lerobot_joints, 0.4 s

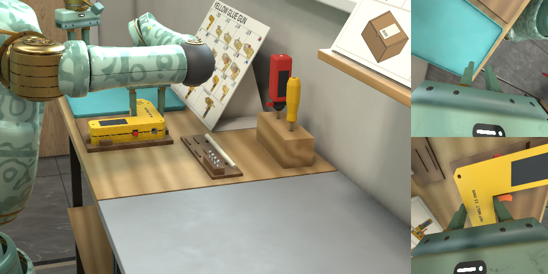R joints 103 15 -88 99 -130 112 -25, 490 -14 53, 0 -1 -100, -95 31 0, 58. L joints 126 61 -95 124 -115 117 -67, 443 260 158, 0 1 -100, -100 1 0, 25. Torso joints 180. Base. Camera -347 -1388 616, 56 75 -36, 81 -59 2
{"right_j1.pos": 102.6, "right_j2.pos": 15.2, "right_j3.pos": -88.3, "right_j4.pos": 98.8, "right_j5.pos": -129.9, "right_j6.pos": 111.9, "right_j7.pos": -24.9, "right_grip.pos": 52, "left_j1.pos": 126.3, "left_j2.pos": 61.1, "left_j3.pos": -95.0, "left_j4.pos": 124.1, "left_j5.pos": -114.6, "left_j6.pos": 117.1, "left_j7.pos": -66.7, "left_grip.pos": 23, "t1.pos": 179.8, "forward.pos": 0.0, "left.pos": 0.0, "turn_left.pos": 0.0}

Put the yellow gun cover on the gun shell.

{"right_j1.pos": 102.2, "right_j2.pos": 15.3, "right_j3.pos": -88.5, "right_j4.pos": 98.8, "right_j5.pos": -130.0, "right_j6.pos": 111.5, "right_j7.pos": -24.9, "right_grip.pos": 47, "left_j1.pos": 126.3, "left_j2.pos": 61.0, "left_j3.pos": -95.0, "left_j4.pos": 124.0, "left_j5.pos": -114.6, "left_j6.pos": 117.1, "left_j7.pos": -66.7, "left_grip.pos": 23, "t1.pos": 179.7, "forward.pos": 0.0, "left.pos": 0.1, "turn_left.pos": 0.0}
